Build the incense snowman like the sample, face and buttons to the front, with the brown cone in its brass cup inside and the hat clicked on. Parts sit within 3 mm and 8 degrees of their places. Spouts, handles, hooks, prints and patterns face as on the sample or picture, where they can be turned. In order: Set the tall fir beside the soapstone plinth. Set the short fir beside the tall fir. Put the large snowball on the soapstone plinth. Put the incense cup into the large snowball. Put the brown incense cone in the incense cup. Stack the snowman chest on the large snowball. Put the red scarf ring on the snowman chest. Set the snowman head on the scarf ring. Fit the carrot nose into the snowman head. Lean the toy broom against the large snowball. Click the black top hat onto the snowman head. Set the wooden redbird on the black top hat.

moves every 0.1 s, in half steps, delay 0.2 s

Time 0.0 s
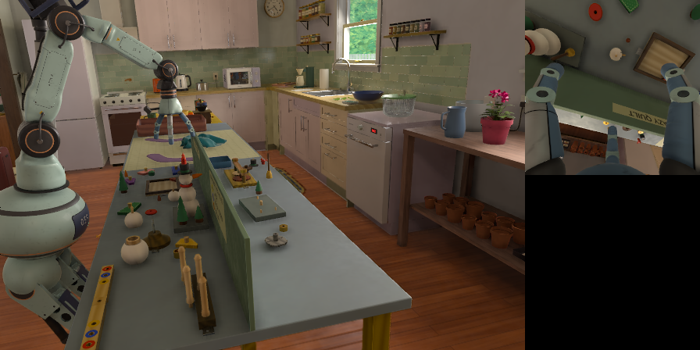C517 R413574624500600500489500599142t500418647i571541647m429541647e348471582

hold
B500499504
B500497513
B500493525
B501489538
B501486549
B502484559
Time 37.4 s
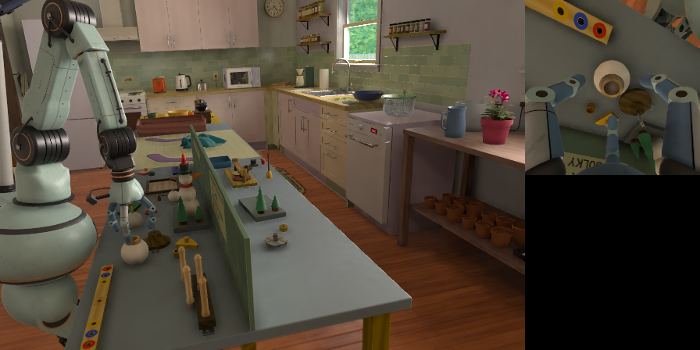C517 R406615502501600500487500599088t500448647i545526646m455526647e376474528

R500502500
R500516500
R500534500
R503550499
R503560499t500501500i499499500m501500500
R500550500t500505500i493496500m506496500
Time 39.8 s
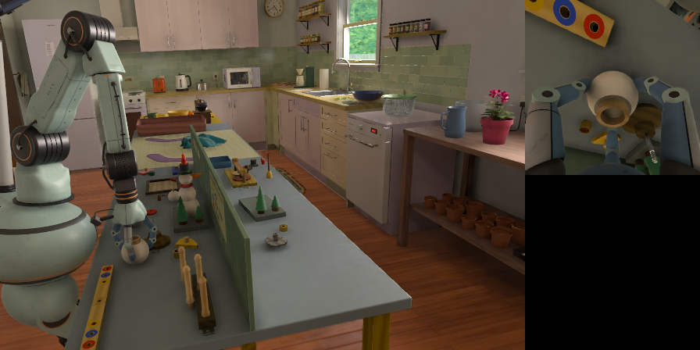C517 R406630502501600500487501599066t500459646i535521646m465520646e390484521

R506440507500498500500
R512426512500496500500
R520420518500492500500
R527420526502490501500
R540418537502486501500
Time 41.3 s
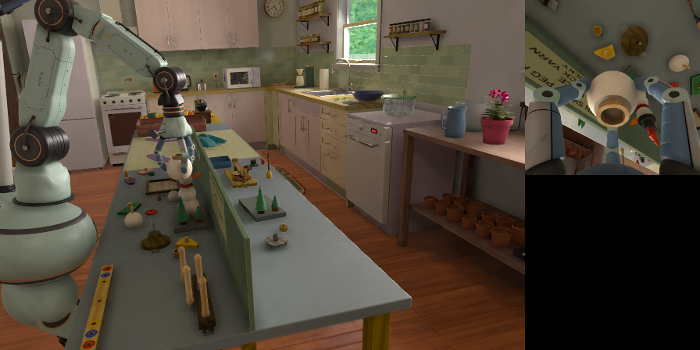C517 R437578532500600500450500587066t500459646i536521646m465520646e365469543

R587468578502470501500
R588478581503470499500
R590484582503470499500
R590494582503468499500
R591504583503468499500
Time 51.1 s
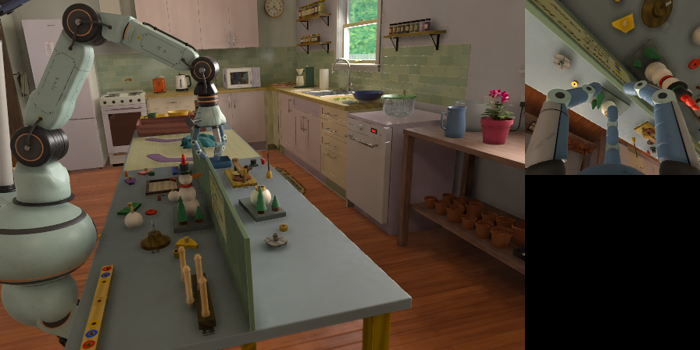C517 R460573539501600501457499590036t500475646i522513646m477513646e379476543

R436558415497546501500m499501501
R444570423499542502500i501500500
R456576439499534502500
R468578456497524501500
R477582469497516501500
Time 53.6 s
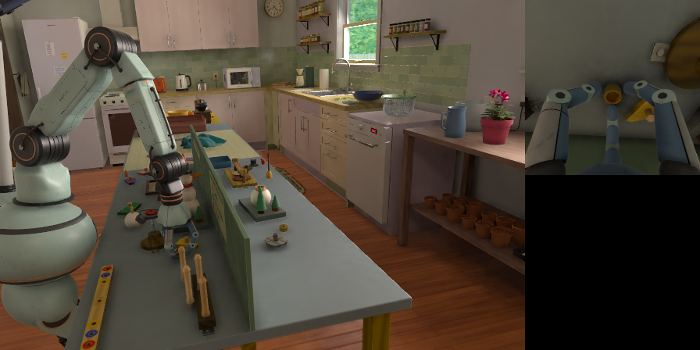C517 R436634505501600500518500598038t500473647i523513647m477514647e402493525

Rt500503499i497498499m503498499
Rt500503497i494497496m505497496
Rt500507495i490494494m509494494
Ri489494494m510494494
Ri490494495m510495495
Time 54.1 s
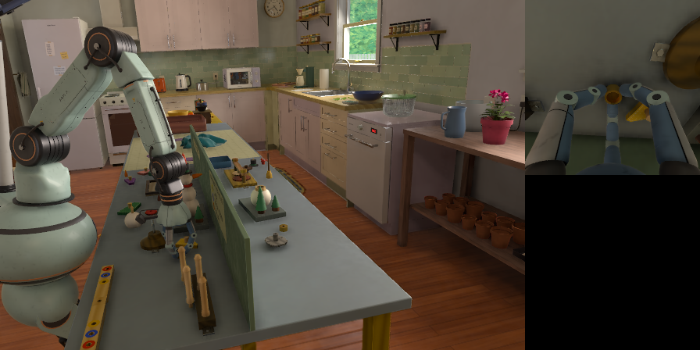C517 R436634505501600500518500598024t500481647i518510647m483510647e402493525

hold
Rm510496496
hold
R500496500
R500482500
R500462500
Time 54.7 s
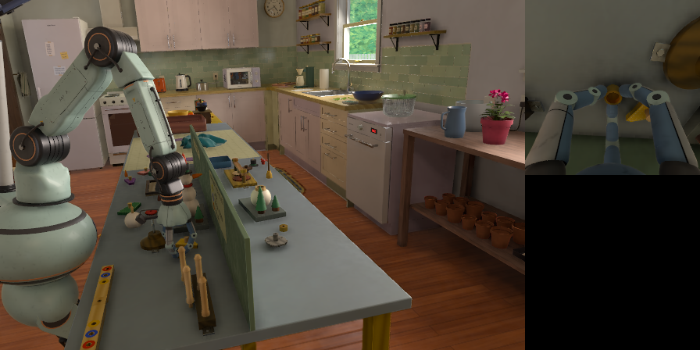C517 R436634505501600500518500598022t500482646i517510646m483509646e402493525

R500438500
R499422502
R500414500
R502412501
R503414504
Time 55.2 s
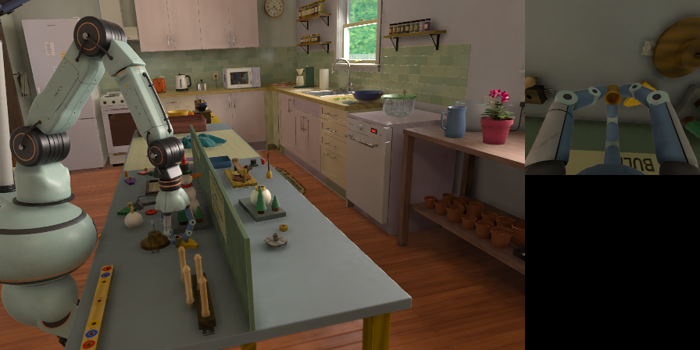C517 R436624505501600500518500598022t500482646i517510646m483509646e393485527

R506416507
R511416514
R518418524
R525422536501498503500
R537424548501496503500
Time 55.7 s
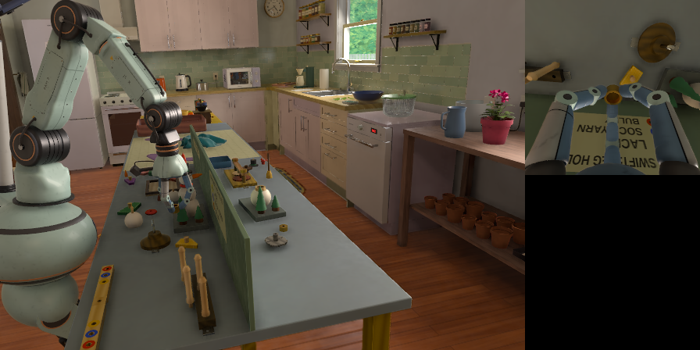C517 R437597507501600500518500598022t500482646i517510646m483509646e378475533

R550432563500496500500
R560442579500496500500i491493495m510496495
R568458590502494501500
R572474596502494501500
R574488597500496500500
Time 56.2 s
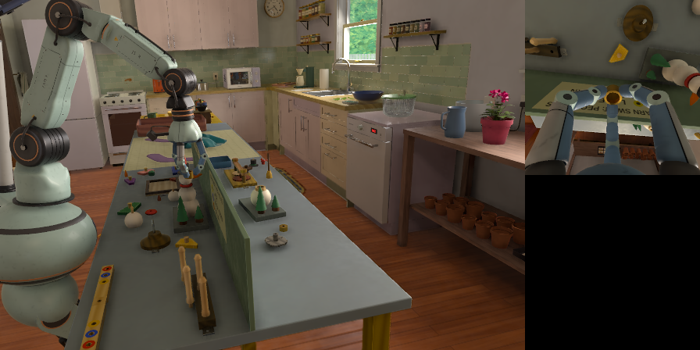C517 R448578523500600499515501599022t500482646i517510646m484509646e374473540

R574502597500496500500
R573516598502494501500
R570528595502494501500
R569542592
R567550589501496498500
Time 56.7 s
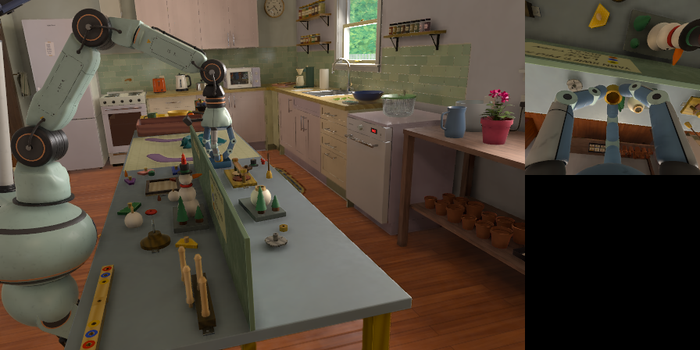C517 R467575550498600499510501599021t500482646i517509646m484509646e387481547

R566558584501494498500
R563566583500494500500
R559570576i490495495m509496496
R555572570503496499500
R545570559
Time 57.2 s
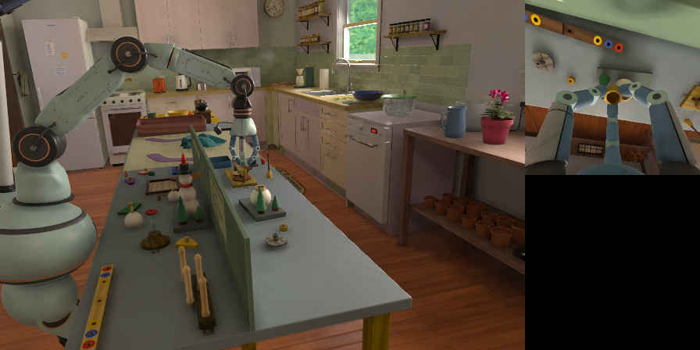C517 R485589574497600498506502600021t500482646i518509646m484509646e405500558

R535566543501498498500
R521552525501498498500
R509538509
R502518501
hold
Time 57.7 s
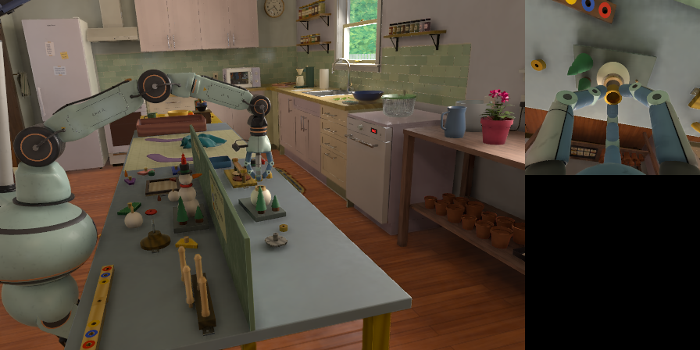C517 R495607589497600499503502600021t500482646i517509646m484509646e416522565

R500500500
hold
hold
R501504498
R501508498
R501510498499500502500
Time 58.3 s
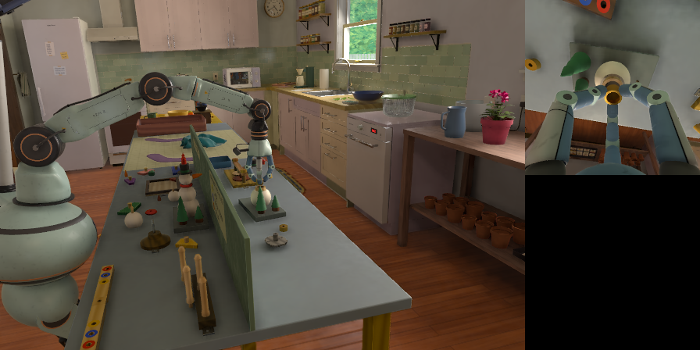C517 R496609589498600499503501600021t500482646i517509646m484509646e417524565

R500512500
R500512500
R500510500
R500508500
R500508500
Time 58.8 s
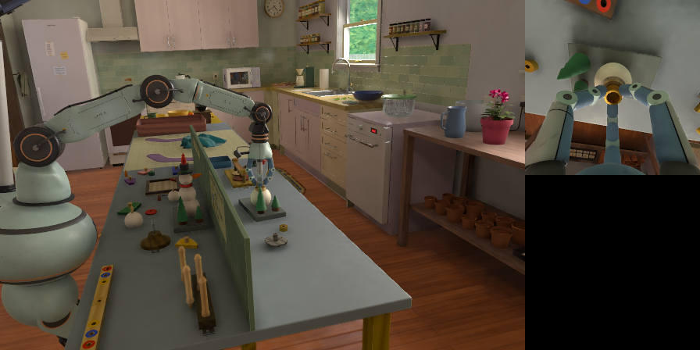C517 R496612589497600499503501600021t500482646i517509646m484509646e418526565

R500506500
Ri489494495m508496497
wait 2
Rt500504498i493497497m505498498
Rt500501500i499499500m501500500
Rt500498500i502501500m499501500
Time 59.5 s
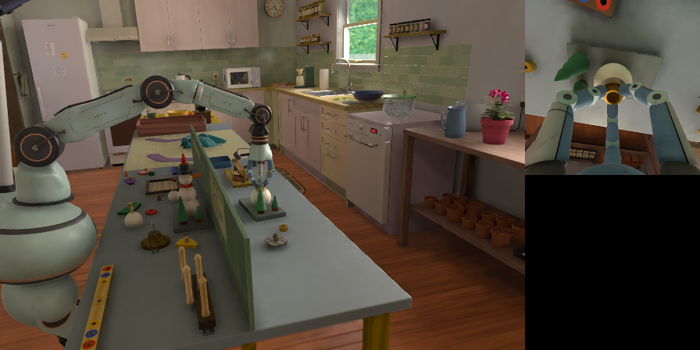C517 R496613589497600499503501600021t500482646i517509646m484509645e418526565

R500500500t500496500i503502500m497502500
R500486500t500496499i504503500m495503500
R497464501t500497500i503502500
R488440503500498500500t500497500i502501500
R479428508i501501500m498501501
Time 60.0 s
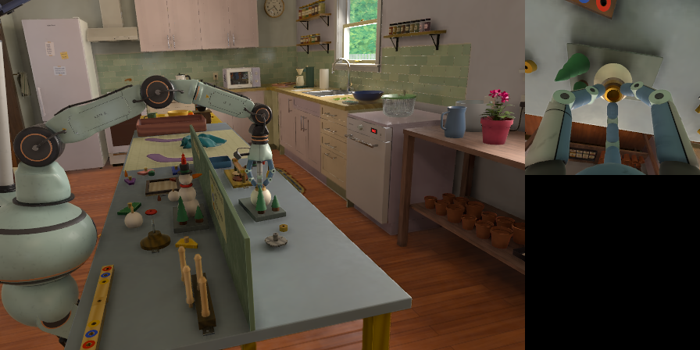C517 R496612589497600499503501600028t500478646i520511646m482511645e418526565

R468422512500496500500t500498500
R457426515500494500500t500503500i497499500m502499501
R438426524500490500500t500501500i499500500m501500500
R420432529500488500500t500504499i494497498m505497498
R407438534500488500500t500501500i499500500m501499500
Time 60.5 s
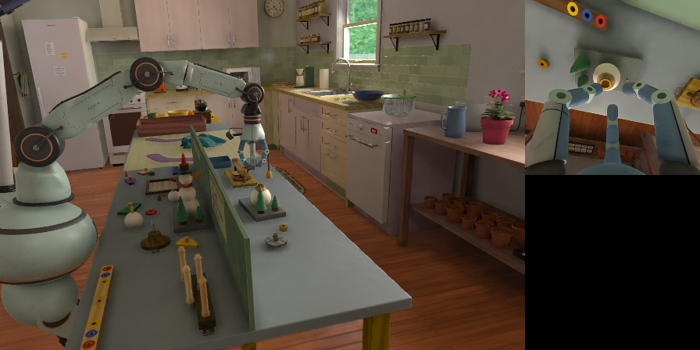C517 R489593591498600499500501600034t500475646i522512646m479512646e410510565

R399448536500486500500t500504499i495497499m505497499
R395460539500484500500t500500501i501500501m499500501
R393470540499484502500t500503499i496497499m504498499
R388482540501484503500t500500501i500500501m500499500
R387492542502484501500t500499501i501501501m499501501
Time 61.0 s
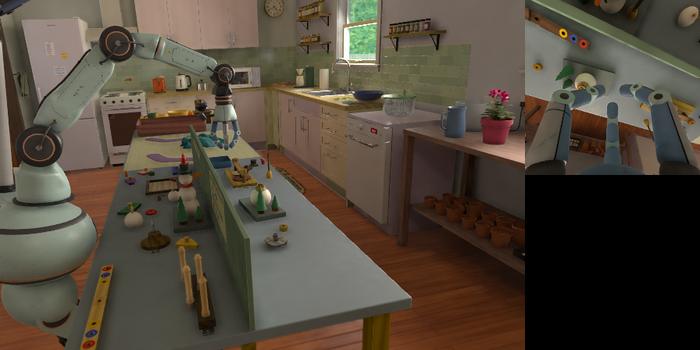C517 R463578600499600499487501599024t500480646i517510645m483510645e389488566

R387502542500484500500
R387514542500484500500
R390526541502484501500
R395536541502484501500
R395546539501484503500
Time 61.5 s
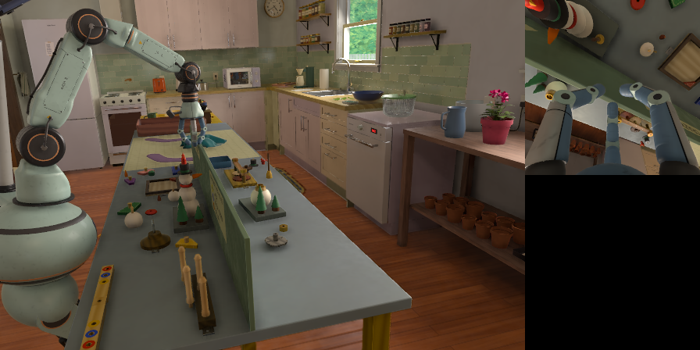C517 R432577611500600499472501596026t500479647i518510646m482511646e369476565

R402556535501486503500
R411568533502486501500
R422576530502488501500
R439578522502492501500
R455576516502494501500
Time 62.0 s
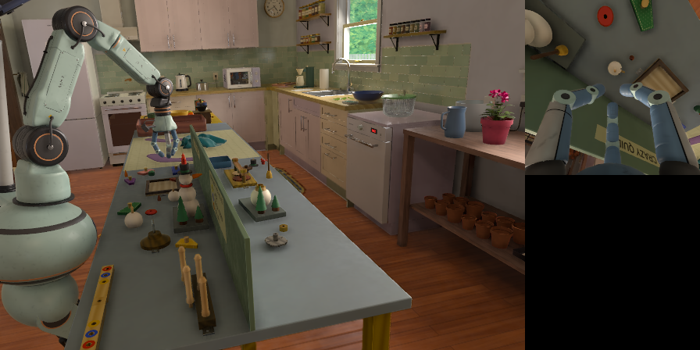C517 R404591621500600500459500591027t500479647i518511646m482511646e362474568

R468578512500496500500
R478580509500496500500
R486580507
R492574503
R496560500
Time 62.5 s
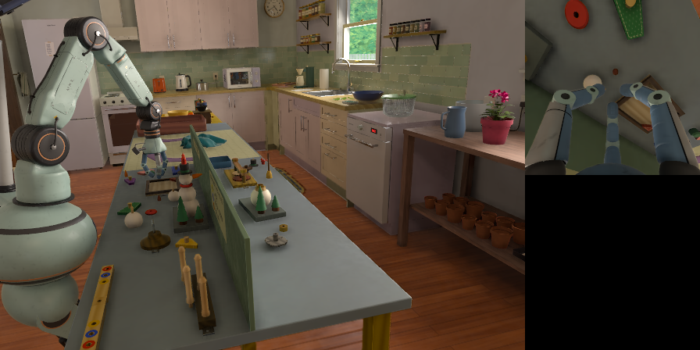C517 R392613626500600500453500588027t500479647i518511646m482511646e365481580

R498538499
R500518500
R500506500
hold
hold
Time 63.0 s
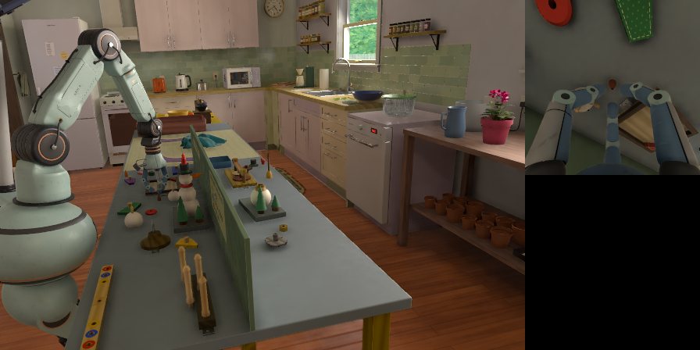C517 R391627626500600500453500588027t500479647i518511646m482511646e369488588

R500510500
R500522500
R502532501
R502536501
R500530500
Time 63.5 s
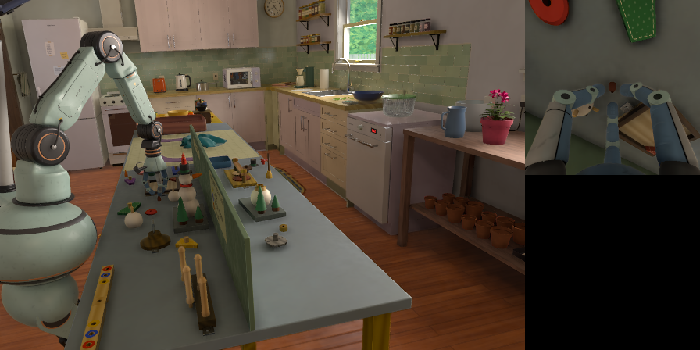C517 R391629626500600500453500588027t500479647i518511646m482511646e370490590

R500520500
R501510498
hold
R500502500t500505500i496498500m504497500
hold
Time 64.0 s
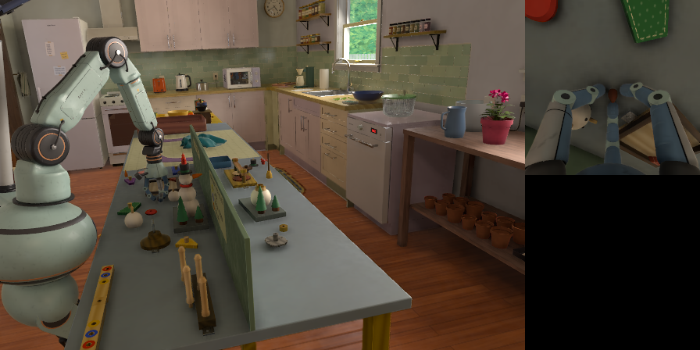C517 R391636626500600500453500588026t500479647i518511646m482511646e373494593

Rt500505500i496497500
Rt500505500i496497500m504497500
Rt500505500i496497500m504498500
Rt500505500i496498500m504498500
Rt500505500i496498500m504497500
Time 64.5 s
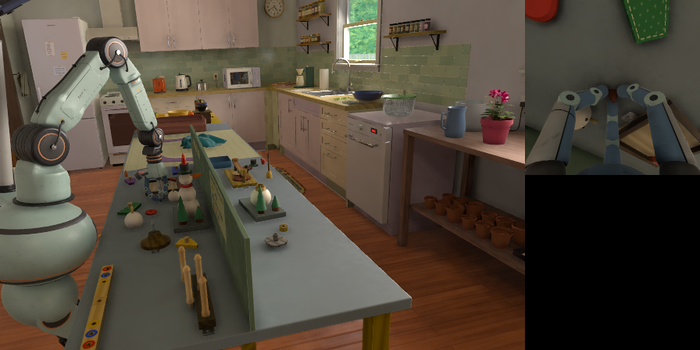C517 R391636626500600500453500588015t500485647i514508647m486508647e373494593

Rt500502499i497499499m503498499
Rt500505497i493496496m507496496
Rt500507496i491495495m509495495
hold
Rt500506497
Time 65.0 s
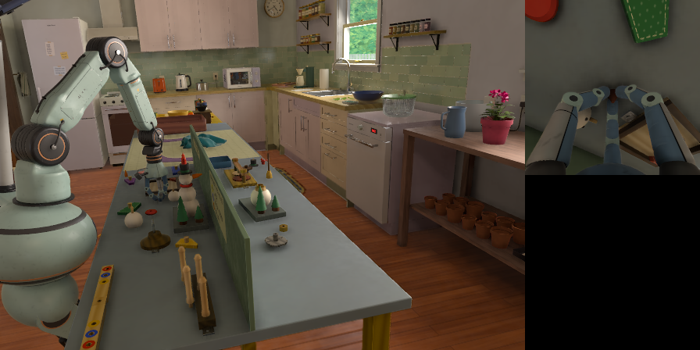C517 R391636626500600500453500588010t500487647i512507647m489506647e373494593

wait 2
R500486500
R500464500
R498440499
R500424500
R504418497
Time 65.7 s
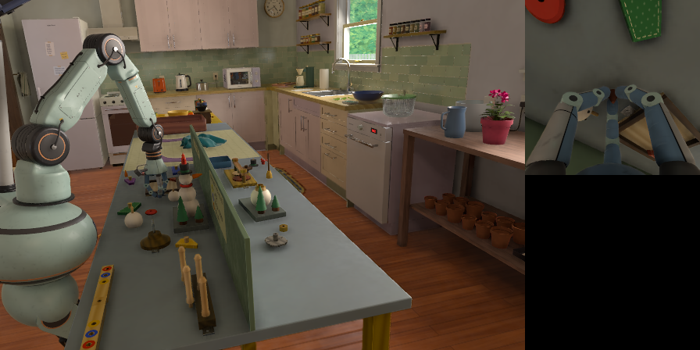C517 R391632626500600500453500588010t500488646i512507647m489506647e371492591

R509416495
R516418494
R523420493
R534422489
R543422485
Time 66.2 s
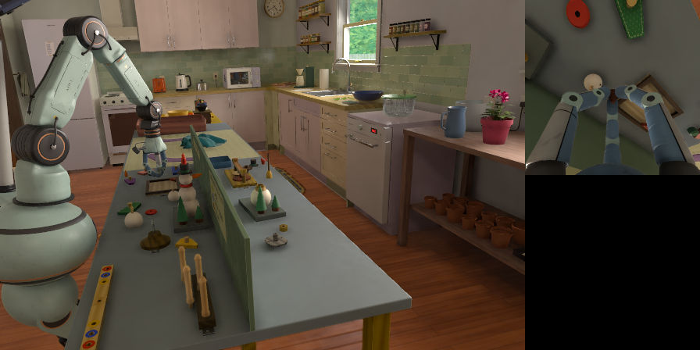C517 R394608625500600501453500588010t500488646i512507647m489506647e364480578

R559422477
R575424473
R588432468
R596440465
R601450464
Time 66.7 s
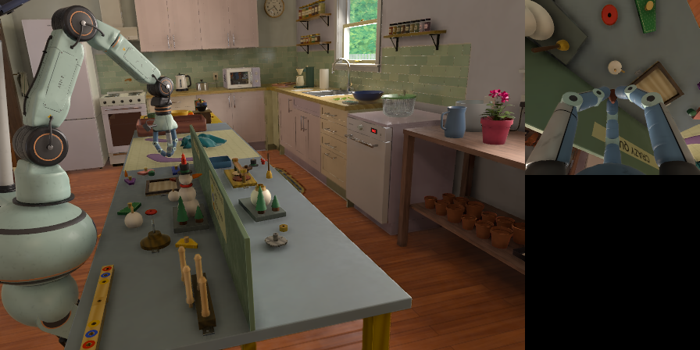C517 R410586619500600501453499588010t500488646i512507647m489506647e362474567

R605460461498502499500
R609470461
R612478460
R610490459
R610502459500502500500
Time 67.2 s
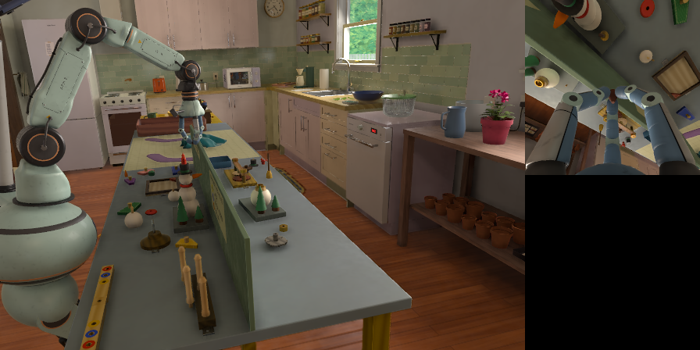C517 R439574609500600500454500589010t500488646i512507647m489506647e371476565

R611514462
R609524461
R607536460
R604544463
R595554467
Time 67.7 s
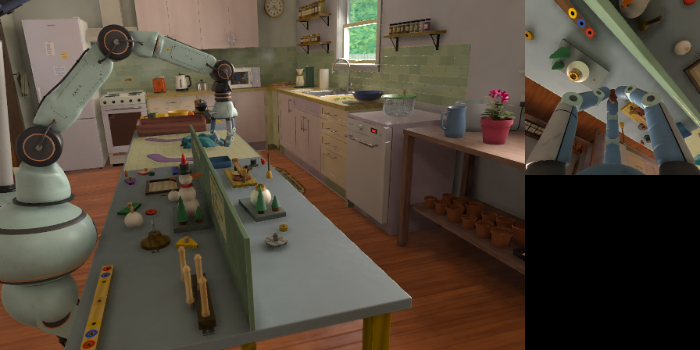C517 R469577598499600500454499589010t500488646i512507647m489506647e390489566

R584562471
R568570477499502497500
R550572484
R531574490
R520574494
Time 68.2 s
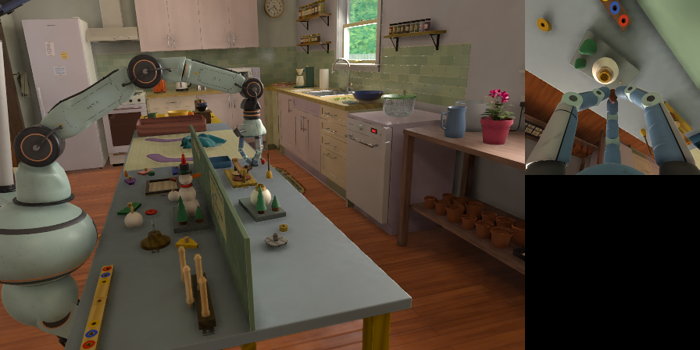C517 R492593590499600500455500589010t500488646i512507647m489506647e410510565

R510558498
R502538501
R499520502
R500506500
hold
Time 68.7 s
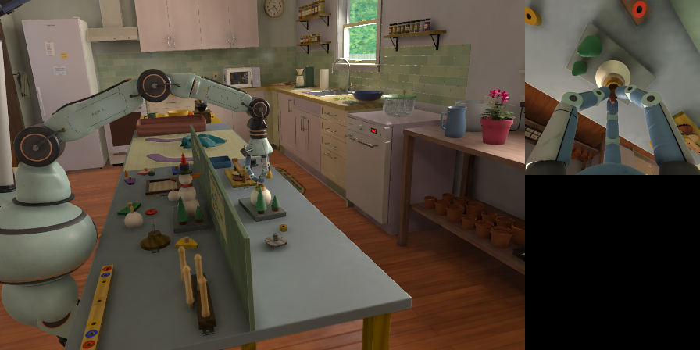C517 R496609589500600500455500589010t500488646i512507647m489506647e416521565

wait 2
R500504500
R500508500
R498512499
R498510499502500501500
R499510502i493495495m509496495
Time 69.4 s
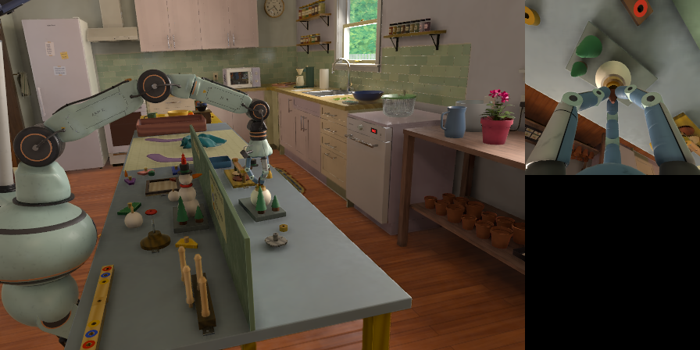C517 R496610589500600500455500589010t500488646i512507647m489506647e416522565

R502508501
hold
R500506500m507497496
hold
hold
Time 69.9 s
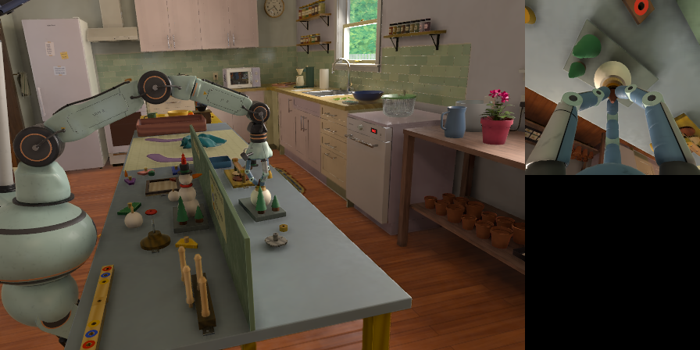C517 R496611589500600501455499589010t500487647i512506646m490506646e417523565

Rt500503499i496498499m504498499
R500504500t500499500i500500501m501500500
Rt500498500i502501500m498501500
R500502500t500496500i504502500m497502500
R498486499t500494500i506504500m495503500
R496464498t500494500i507505501m495503500
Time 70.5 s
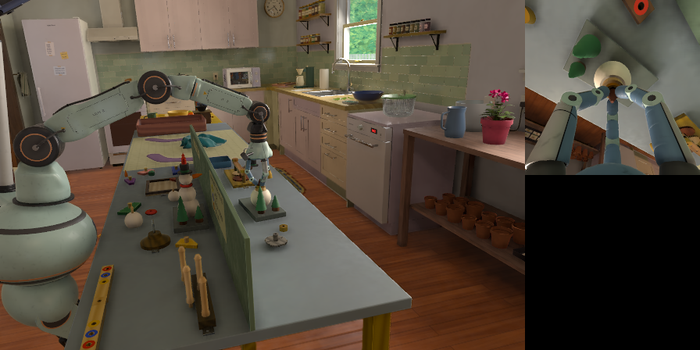C517 R496611589500600501455499589012t500486647i513506646m488507646e416523565

R490440498498504499500t500497500i503502501
R480424495498510499500i500501501m498501501
R468420494497514501500
R455422492497520501500t500494500i504503500m494503501
R439424489496528500500t500482500i515509500m484509500
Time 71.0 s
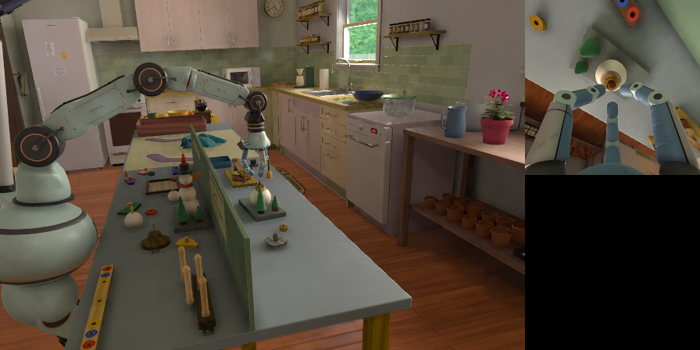C517 R494602589500600500457500590025t500480647i519510646m483510646e413515564

R421424485494536499500t500476500i521512500m480512500
R405430482493542501500i517510500
R396438482493546501500
R392450480492548503500
R389458477491552505500m498501500
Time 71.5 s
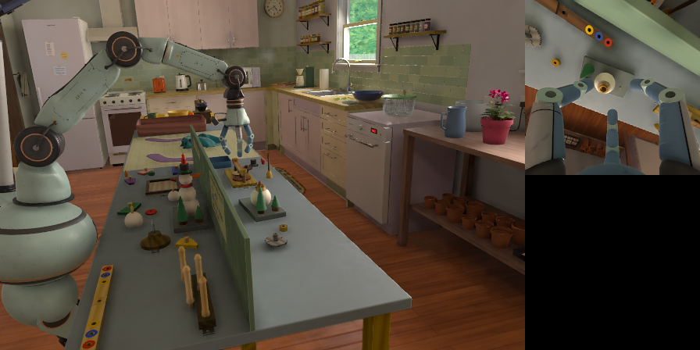C517 R475579585500600496486504599065t500458647i535520647m465520647e396491562

R385468477491552505500
R380478477493554506500
R380490477493554506500
R383500476492554507500
R381512475492554507500
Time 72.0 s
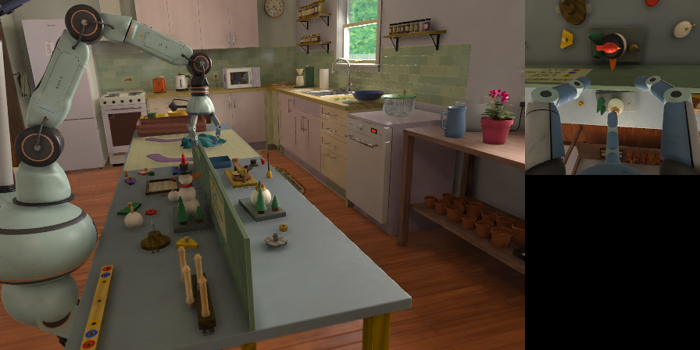C517 R448569579496599491528510595073t500455647i539522647m462522647e371474556

R383522476494554508500
R385534477496554509500
R391546478496550509500
R401560480496546509500
R411568482497542507500
